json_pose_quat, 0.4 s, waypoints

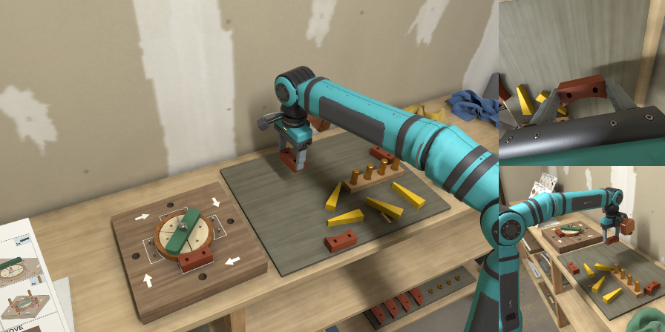R 618 332 987, 0 0 -100, 92 40 0, 75. Camera -212 538 1710, 74 -8 -67, -11 -99 -1
{"arm": {"position": [0.618, 0.332, 0.987], "rotation": [0.003, 0.547, 0.837, 0.000], "gripper": 0.075}}

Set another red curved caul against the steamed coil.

{"arm": {"position": [0.540, 0.474, 1.015], "rotation": [0.001, 0.559, 0.829, 0.002], "gripper": 0.065}}
